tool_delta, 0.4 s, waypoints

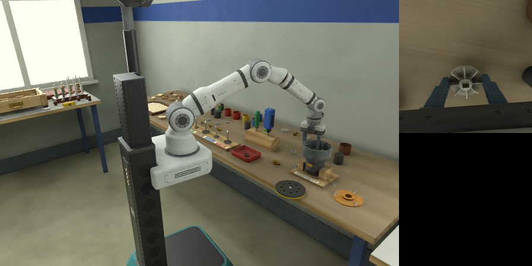R 560 670 1378, 0 100 0, 79 0 -61, 57. Base. Camera 1484, -1 39 92, 100 4 0

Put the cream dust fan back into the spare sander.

R417536396500500516490 B500500500
